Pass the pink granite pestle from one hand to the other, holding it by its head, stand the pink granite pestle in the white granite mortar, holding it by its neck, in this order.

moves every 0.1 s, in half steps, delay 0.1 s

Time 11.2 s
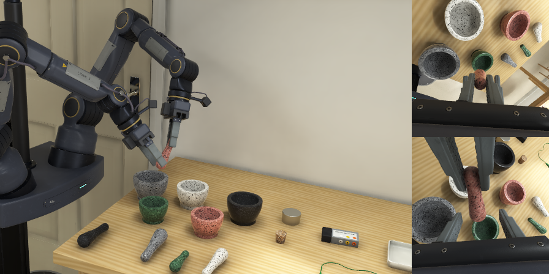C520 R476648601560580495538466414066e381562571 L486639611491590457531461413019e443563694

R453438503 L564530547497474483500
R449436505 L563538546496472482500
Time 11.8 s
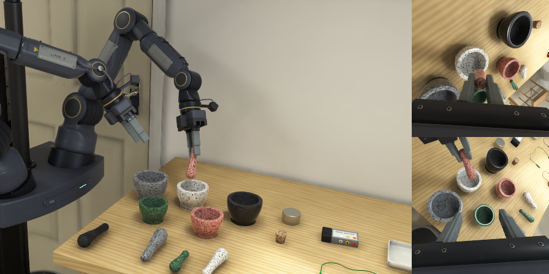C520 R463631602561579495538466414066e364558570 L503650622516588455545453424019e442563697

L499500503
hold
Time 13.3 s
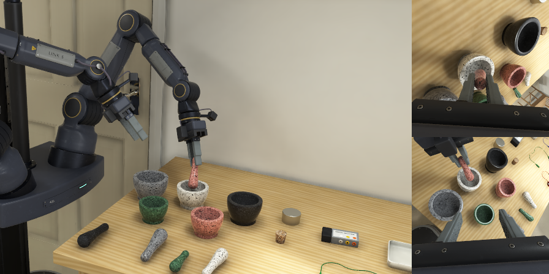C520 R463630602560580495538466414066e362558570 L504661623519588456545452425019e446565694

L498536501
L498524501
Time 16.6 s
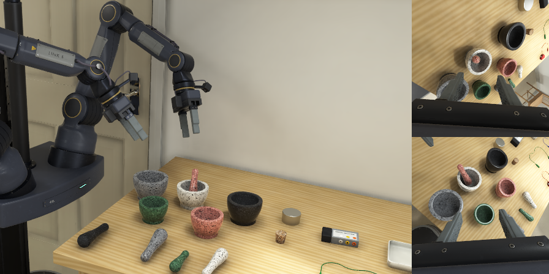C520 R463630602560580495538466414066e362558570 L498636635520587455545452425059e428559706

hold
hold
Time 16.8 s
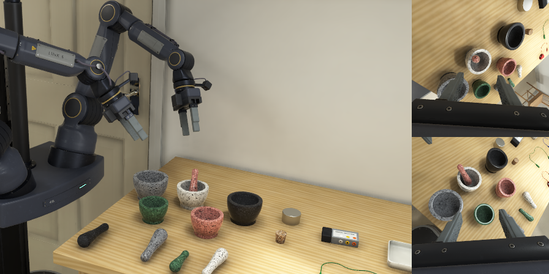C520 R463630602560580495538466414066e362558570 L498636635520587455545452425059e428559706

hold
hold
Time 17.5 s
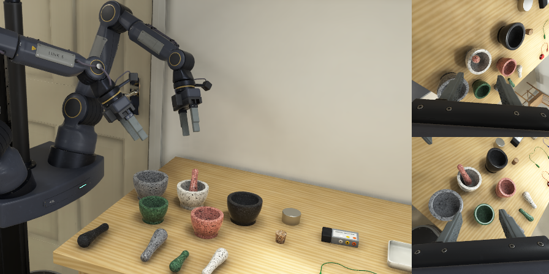C520 R463630602560580495538466414066e362558570 L498636635520587455545452425059e428559706

done
